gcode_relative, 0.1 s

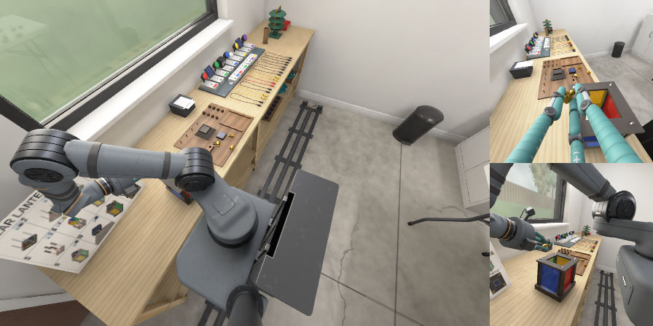R 461 -106 217, -15 -91 -40, -82 -11 56, 24. Base. Camera -30 107 839, 23 -48 -85, -90 -43 0

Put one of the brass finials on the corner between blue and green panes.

G91 G1 X-9.0 Y11.0 Z0.8 A-2.6 B9.2 C2.1 S0.0
